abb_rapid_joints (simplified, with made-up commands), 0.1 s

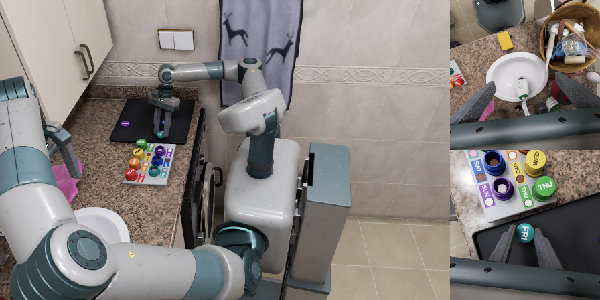R joints 84 79 -84 100 -75 78 -53, 540 -477 916, 10 33 -94, 95 -30 0, 40. L joints 153 35 -118 96 -41 99 -128, 476 216 1300, 0 0 -100, 0 100 0, 128. Torso joints 647. Base. Camera -9 654 1918, 17 -72 -67, -98 -22 -1
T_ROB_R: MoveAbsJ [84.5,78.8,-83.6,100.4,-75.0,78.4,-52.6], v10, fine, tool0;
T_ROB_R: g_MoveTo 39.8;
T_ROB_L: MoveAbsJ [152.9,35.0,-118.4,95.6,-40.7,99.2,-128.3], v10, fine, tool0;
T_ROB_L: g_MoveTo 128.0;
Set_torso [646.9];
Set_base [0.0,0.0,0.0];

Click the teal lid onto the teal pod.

T_ROB_R: MoveAbsJ [87.1,79.1,-81.3,105.2,-74.3,80.5,-44.7], v200, fine, tool0;
T_ROB_R: g_MoveTo 27.7;
T_ROB_L: MoveAbsJ [152.9,35.1,-118.4,95.7,-40.7,99.2,-128.3], v10, fine, tool0;
Set_base [0.1,0.1,0.0];
